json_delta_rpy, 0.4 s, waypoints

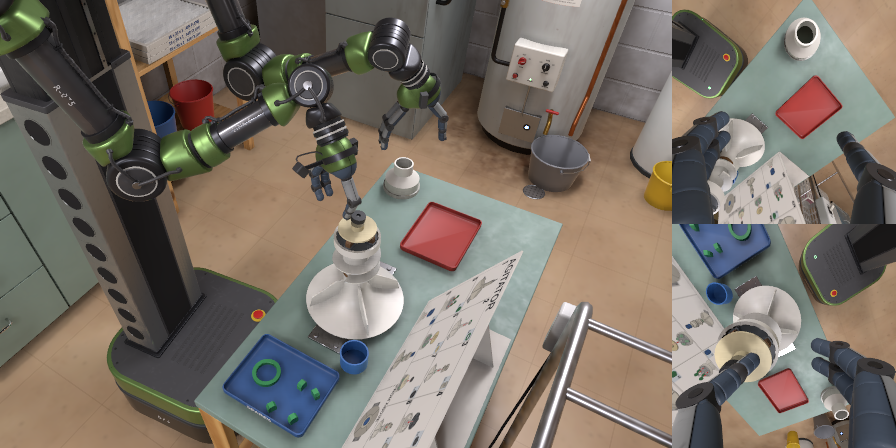R 495 4 1016, 0 0 -100, -87 49 0, 56, tips 0 -36 146, 12 37 147, -12 38 147. L 569 257 1025, 0 0 -100, 84 55 0, 118, tips 0 68 145, 12 -67 147, -12 -67 147. Base. Camera 805 -683 1722, -29 64 -71, 91 41 0

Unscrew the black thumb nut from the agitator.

{"right": {"position": {"x": 52.1, "y": -15.8, "z": 2.9}, "rotation": {"roll": 0.3, "pitch": 0.1, "yaw": -2.1}, "grip": 0.48, "thumb": {"thumb_x": 0.0, "thumb_y": -4.8, "thumb_z": -0.1}, "index": {"index_x": 0.0, "index_y": 0.3, "index_z": 0.0}, "middle": {"middle_x": 0.0, "middle_y": 0.9, "middle_z": -0.1}}, "left": {"position": {"x": 1.5, "y": 0.9, "z": -1.0}, "thumb": {"thumb_x": 0.0, "thumb_y": 0.5, "thumb_z": 0.0}, "index": {"index_x": 0.0, "index_y": -0.5, "index_z": 0.1}, "middle": {"middle_x": 0.0, "middle_y": 0.2, "middle_z": 0.0}}, "base": {"forward": 0.3, "left": 0.1, "turn_left": 0.0}}
